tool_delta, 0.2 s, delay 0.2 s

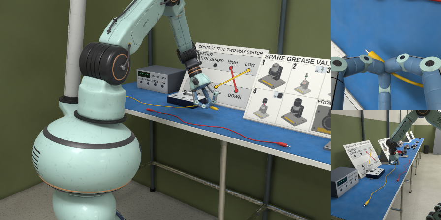R 189 463 1488, 39 85 -35, -64 52 56, 2, tips 0 -10 130, 7 2 132, -9 3 132. Base. Camera 513, 0 30 95, 100 0 0

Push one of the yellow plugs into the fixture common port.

R475532415457511499498t500502499i490497494m508498494 B500500500
